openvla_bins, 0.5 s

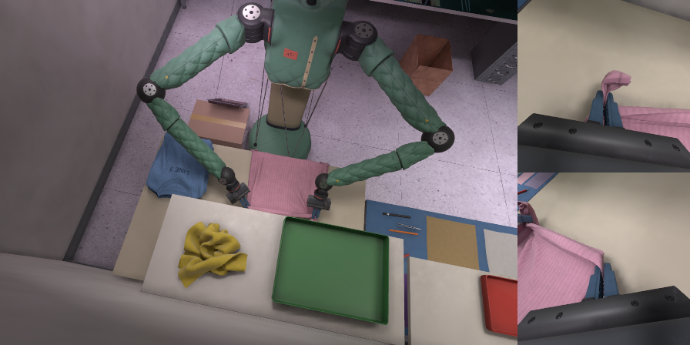R -58 177 1428, 48 77 42, -80 58 -14, 4. L 284 237 1416, -16 91 37, -98 -18 4, 5. Camera 1434, 4 -38 -93

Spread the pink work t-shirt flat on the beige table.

113 202 101 118 127 128 0 112 202 101 119 126 129 0
